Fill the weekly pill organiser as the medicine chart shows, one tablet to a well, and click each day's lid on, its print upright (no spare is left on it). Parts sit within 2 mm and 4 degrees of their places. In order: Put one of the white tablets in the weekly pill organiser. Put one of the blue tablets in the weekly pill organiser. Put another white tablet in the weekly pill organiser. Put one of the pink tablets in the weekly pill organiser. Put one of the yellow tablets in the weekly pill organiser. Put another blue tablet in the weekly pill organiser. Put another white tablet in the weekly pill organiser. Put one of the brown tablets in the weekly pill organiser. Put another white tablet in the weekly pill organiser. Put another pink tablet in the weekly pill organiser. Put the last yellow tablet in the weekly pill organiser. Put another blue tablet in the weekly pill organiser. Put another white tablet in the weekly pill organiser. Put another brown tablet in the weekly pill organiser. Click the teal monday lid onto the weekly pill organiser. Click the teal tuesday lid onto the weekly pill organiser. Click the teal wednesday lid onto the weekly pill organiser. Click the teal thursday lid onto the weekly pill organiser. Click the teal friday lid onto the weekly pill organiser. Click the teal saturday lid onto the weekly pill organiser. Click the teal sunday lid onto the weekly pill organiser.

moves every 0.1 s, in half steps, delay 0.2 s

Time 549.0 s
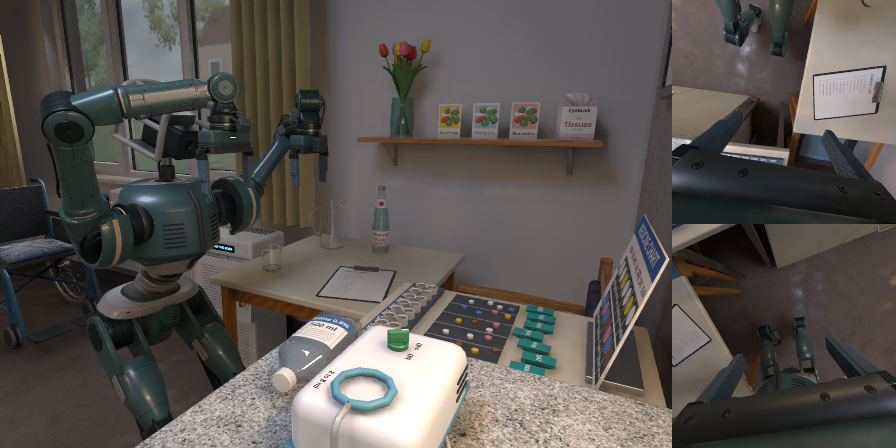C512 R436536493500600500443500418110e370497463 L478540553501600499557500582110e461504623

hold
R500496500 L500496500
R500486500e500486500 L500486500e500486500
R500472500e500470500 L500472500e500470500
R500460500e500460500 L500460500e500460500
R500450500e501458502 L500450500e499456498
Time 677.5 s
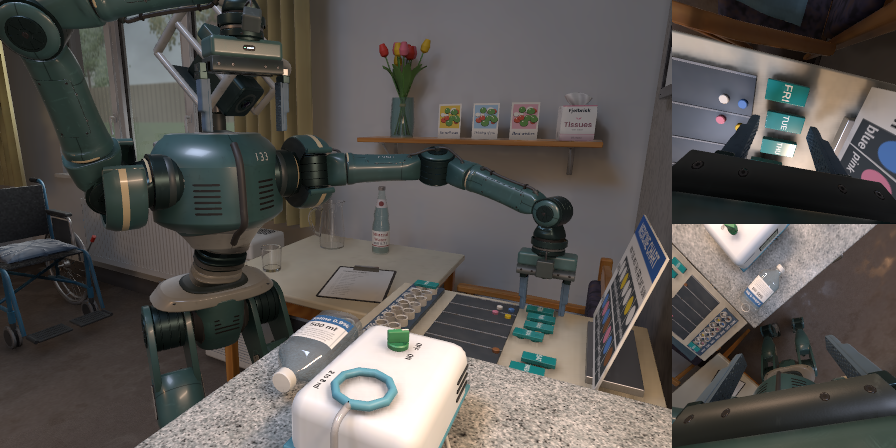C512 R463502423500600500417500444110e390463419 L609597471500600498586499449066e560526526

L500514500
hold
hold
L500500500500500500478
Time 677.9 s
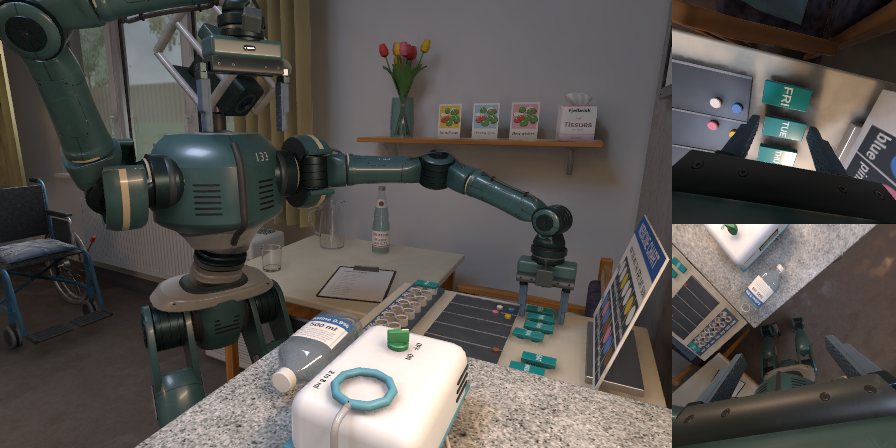C512 R463502423500600500417500444110e390463419 L609602471500600498586499449066e560528525

hold
hold
hold
L498496501
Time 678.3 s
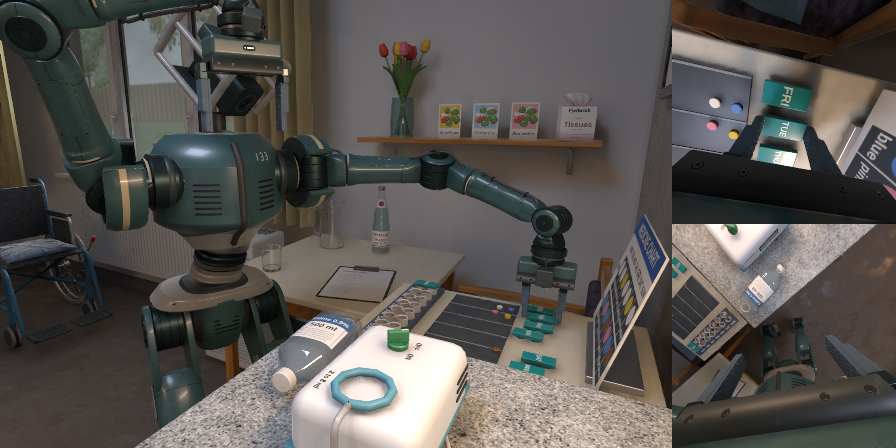C512 R463502423500600500417500444110e390463419 L609602471500600498586499449056e560528525

L498474501
L493452503
L474448511
L451460523
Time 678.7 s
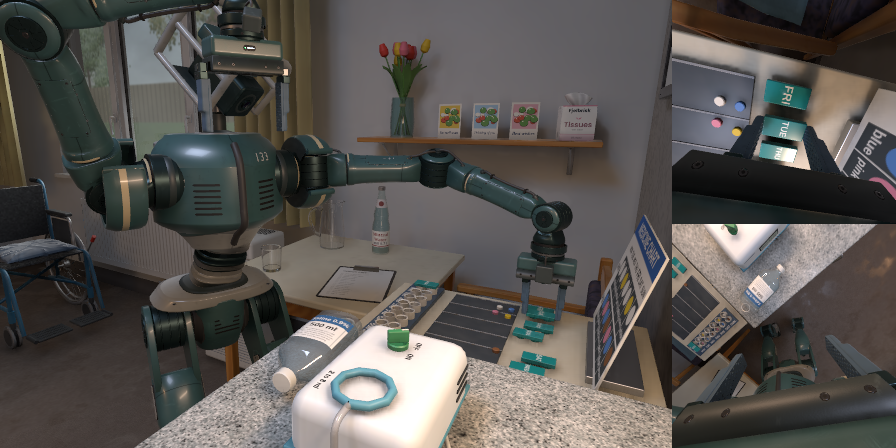C512 R463502423500600500417500444110e390463419 L609597471500600498586499449055e560526527

L430478534e489484578
L412492539
L405500542
L403500543
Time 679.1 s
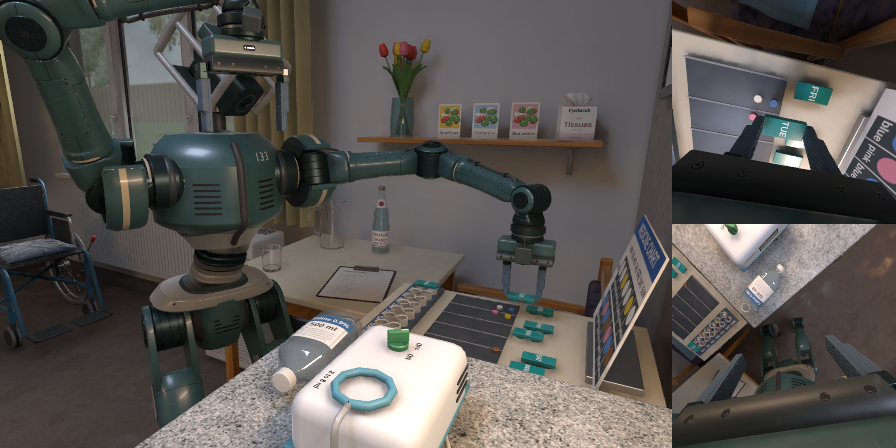C512 R463502423500600500418500443110e390463419 L594591478501600498586498449055e558523543

L404500545
L404500545
L404500545501498502500
L405500542
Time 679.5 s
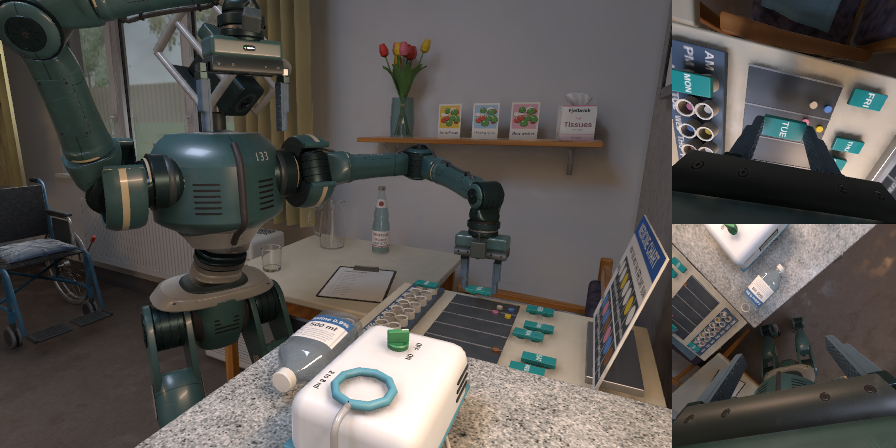C512 R463502423500600500417500444110e390463419 L576591486501600498586498449055e553526556

L409506541
L415512540
L434514530e473520533
L458512520
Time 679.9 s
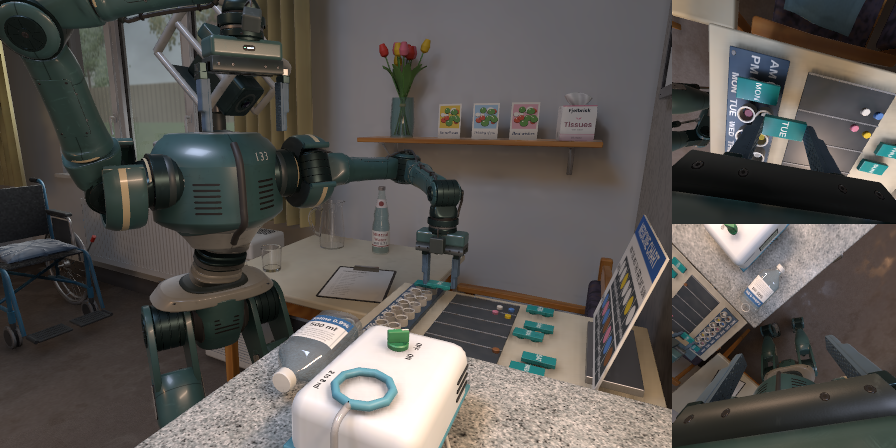C512 R463502423500600500417500444110e390463419 L554592496501600498587498450055e544532572

L482508508
hold
L500500500
hold
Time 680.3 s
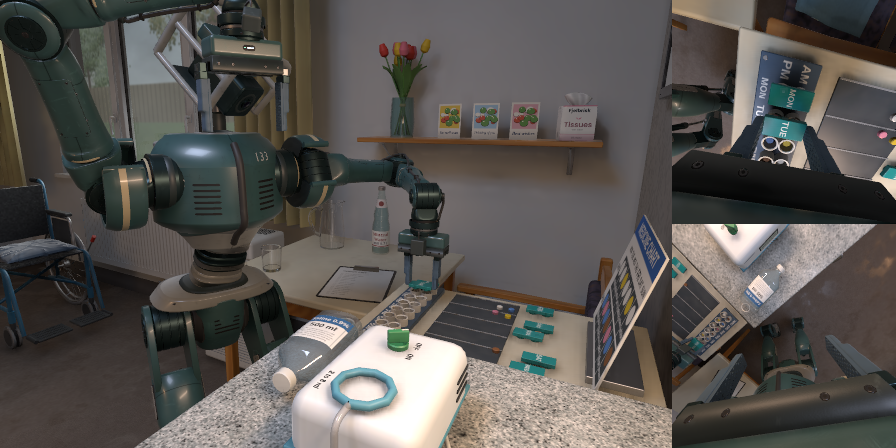C512 R463502423500600500417500444110e390463419 L549594499501600499586499450055e542534575

hold
L500500500
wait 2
L500506500
L500512500
L500512500
L500510500
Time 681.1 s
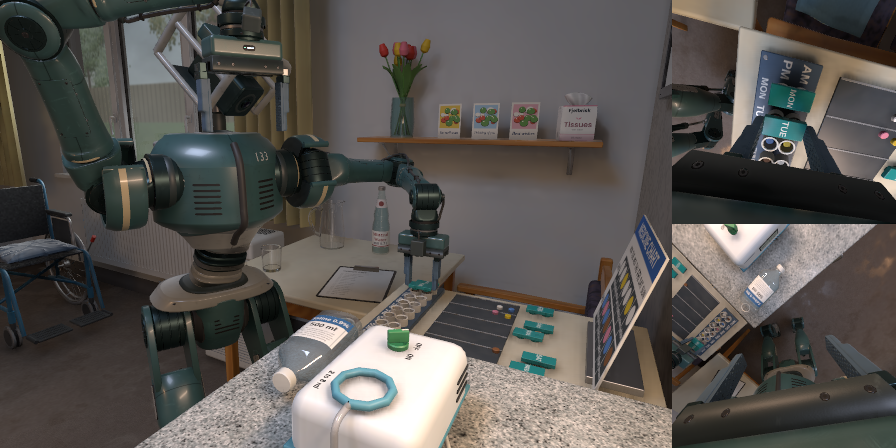C512 R463502423500600500417500443110e390463419 L549595499501600499586499450055e542534574

L500514500
L500520500
L500526500
L499526503
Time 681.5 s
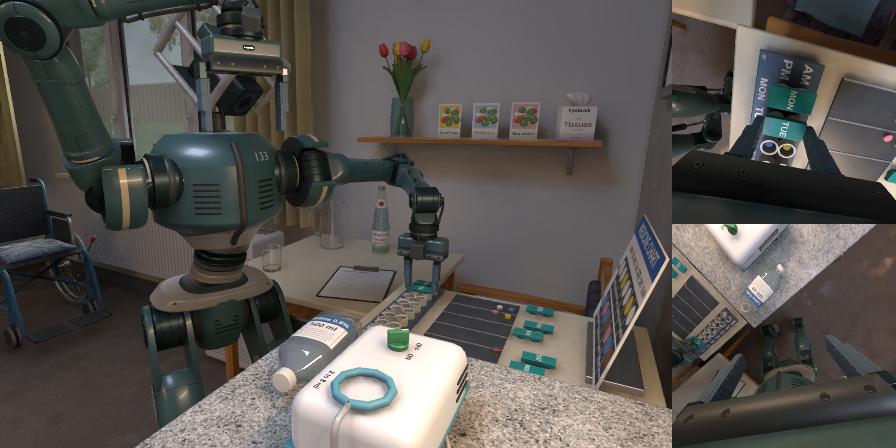C512 R463502423500600500418500443110e390463419 L549597499501600499586498450055e543533574

L499526503
hold
L499524503
hold
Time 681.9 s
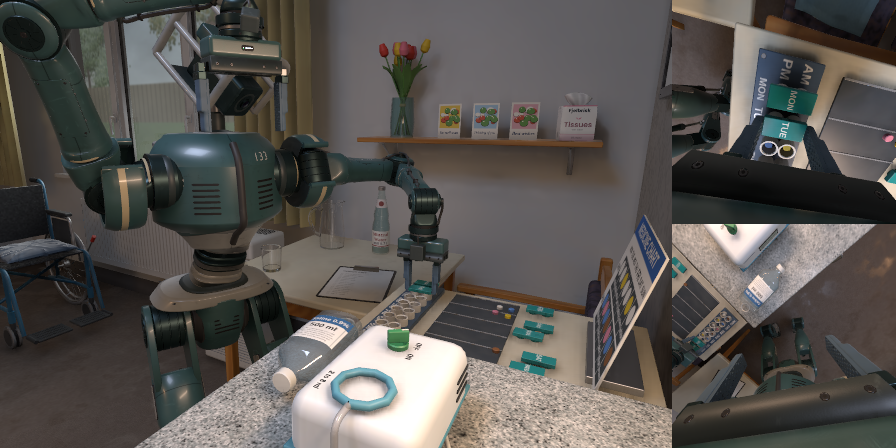C512 R463502423500600500417500444110e390463419 L549597498501600498587498450056e543533574

L499520503
L499508503
L499498503
L499494503
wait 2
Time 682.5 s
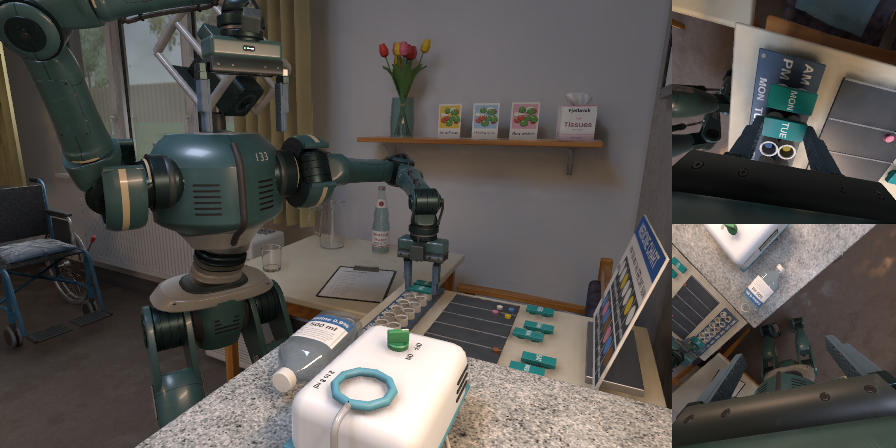C512 R463502422500600500417500444110e390464419 L549597498501600498587498450055e542533574

hold
L500494500500502500511
hold
L498496501501500502500
hold
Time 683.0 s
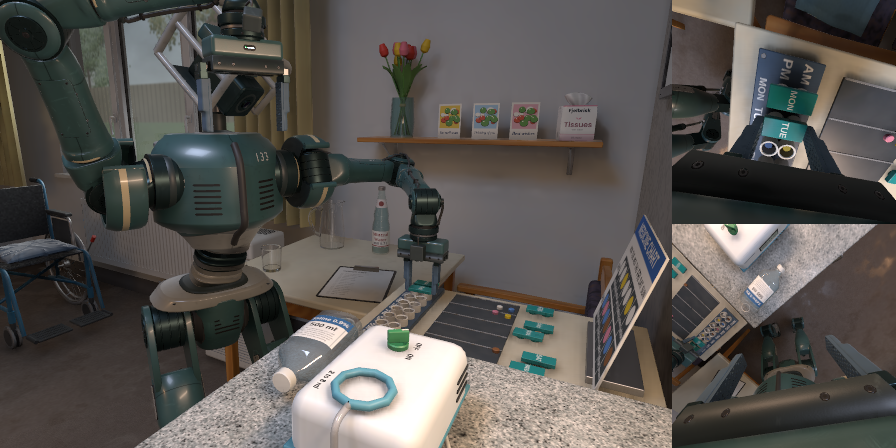C512 R463502423500600500418500443110e390463419 L549597499502600498586498449063e542533574

L500498500
L502486499
L503476492
L511476474
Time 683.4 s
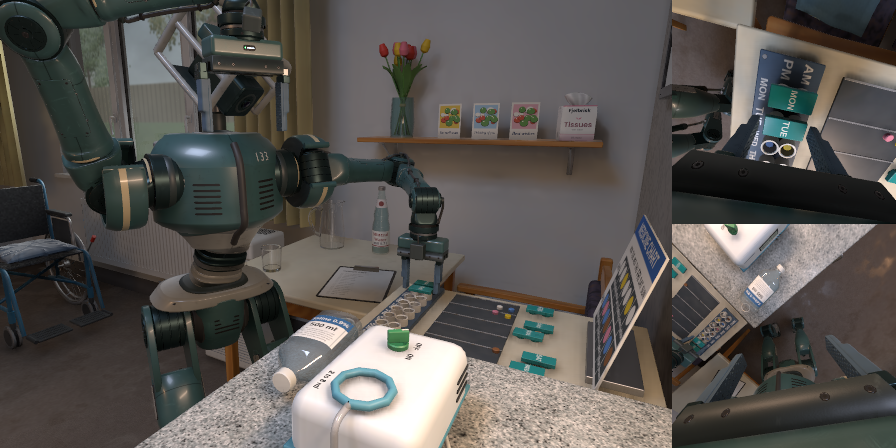C512 R463502423500600500417500443110e390463419 L549596499501600499586499450066e542533574

L520482450
L529490429
L535498414
L537502408
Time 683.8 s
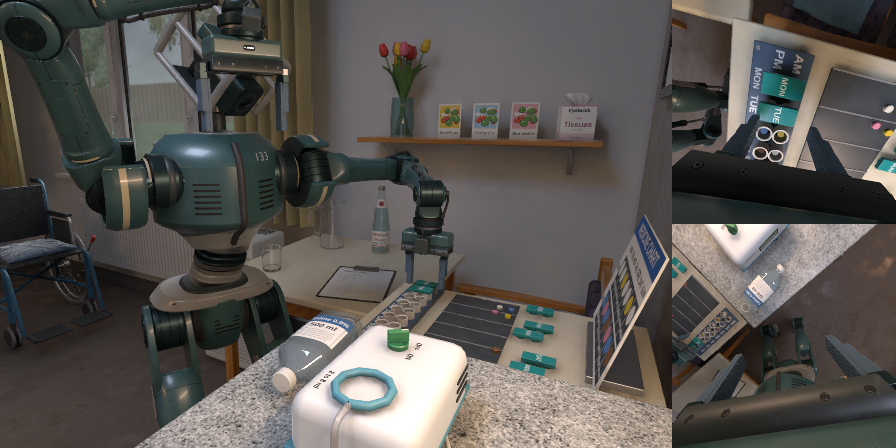C512 R463502423500600500417500444110e390463419 L552591491501600499586499450066e549529565

L537502407e536468405
L537500408e527466404
L537500408
L537500408
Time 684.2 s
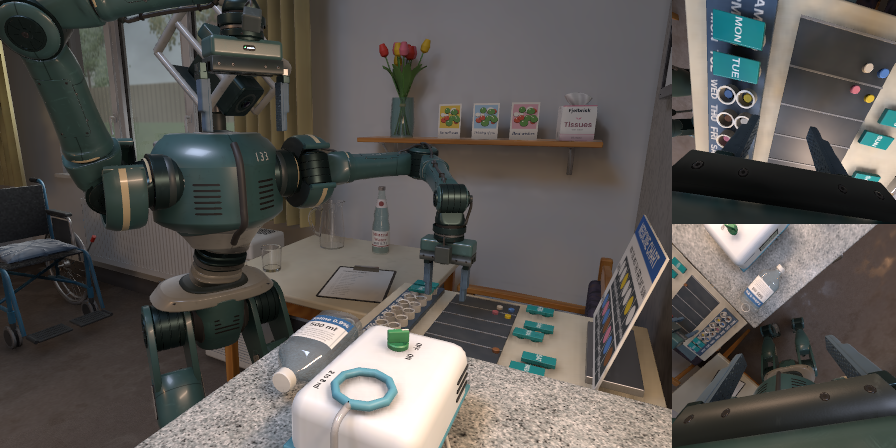C512 R463502423500600500417500444110e390463419 L559591472500600499586499450066e557522543

L537502408
L537502408
L537502408
L537500408e489500401
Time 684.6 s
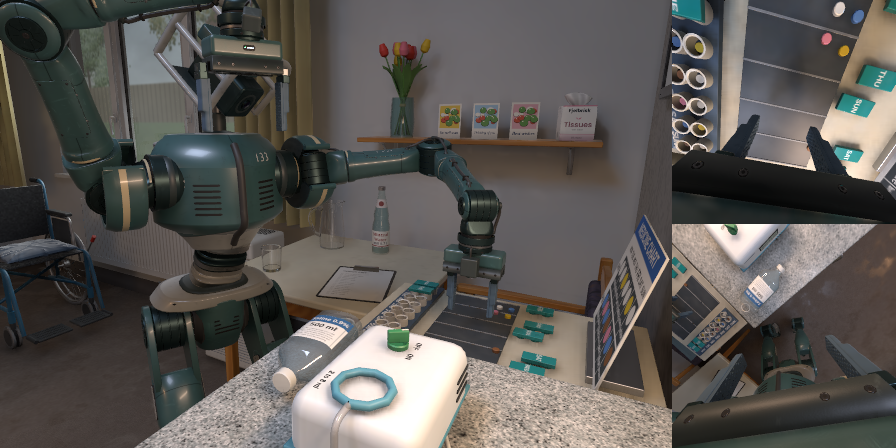C512 R463502423500600500417500443110e390464419 L567591454500600499586500450066e559520528

L537502408
L537512413
L534522421
L525526442
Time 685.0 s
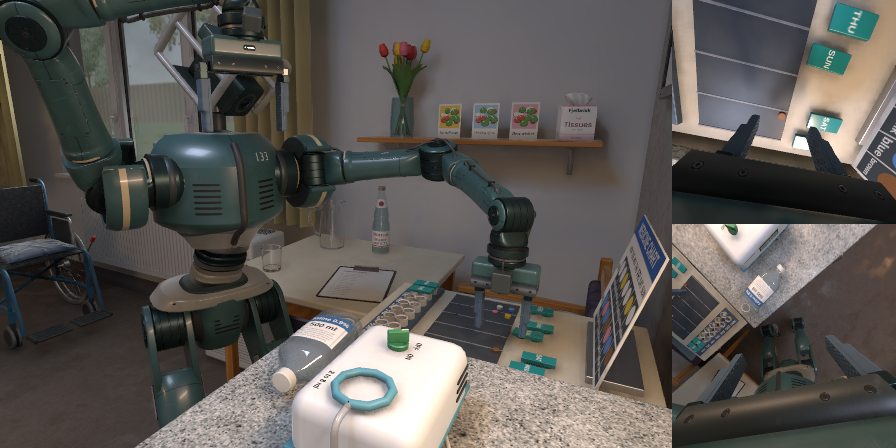C512 R463502423500600500417500443110e390463419 L575591432500600499586500450066e555522501

L515524463
L508516484
hold
hold
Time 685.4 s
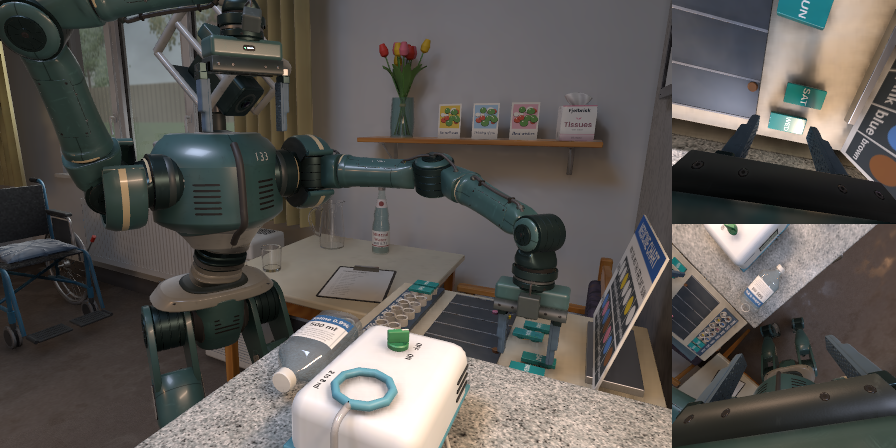C512 R463502423500600500417500444110e390463419 L580596420500600499586500450066e550528488

L503500501
hold
L500500500
hold
